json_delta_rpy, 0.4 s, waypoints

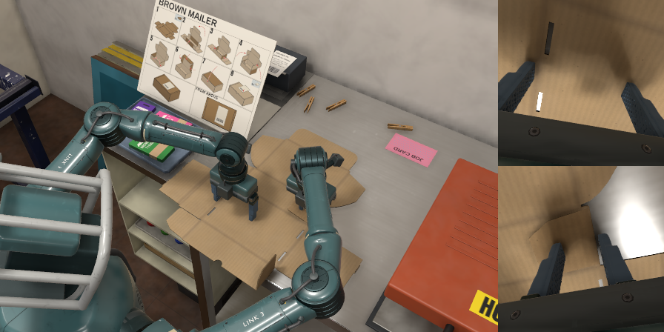R 587 -171 22, 14 0 -99, 5 -100 1, 39. L 478 -12 15, 0 0 -100, 9 -100 0, 100. Base. Camera -92 -545 1041, 51 43 -75, 64 -76 0

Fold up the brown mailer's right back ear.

{"right": {"position": {"x": -12.2, "y": -34.8, "z": 32.4}, "rotation": {"roll": -0.1, "pitch": 2.5, "yaw": 0.0}, "grip": 0.72}, "left": {"position": {"x": 1.9, "y": 2.0, "z": -14.5}, "rotation": {"roll": 0.0, "pitch": 0.3, "yaw": 0.0}}, "base": {"forward": 0.0, "left": 0.1, "turn_left": 0.0}}
